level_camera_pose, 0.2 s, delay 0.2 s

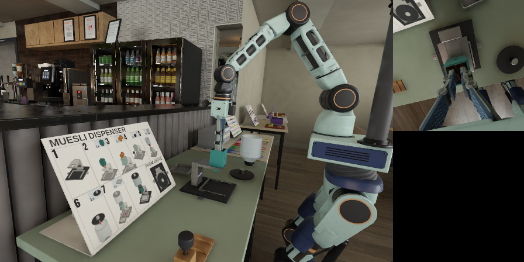R 101 190 761, 0 100 1, 40 -1 92, 12. Base. Camera 383, 1 17 98, 100 -5 0
R525548440500600501540499592012 B500500500

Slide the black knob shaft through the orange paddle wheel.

R521537433505600494546503589012
